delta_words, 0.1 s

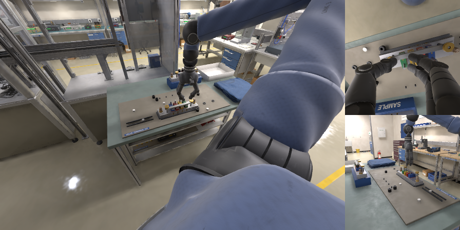R 93 452 634, 1 100 0, -100 1 -6, 26, tips 0 -25 176, 15 24 178, -15 24 178. Base. Head -48 44. Camera 585, 0 70 72, 100 0 0

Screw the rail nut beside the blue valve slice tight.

R left 14 near 6 tipnear 1 ccw 27 tipleft 1 open 1t500500500i500500500m500500500 B500500500 E500500
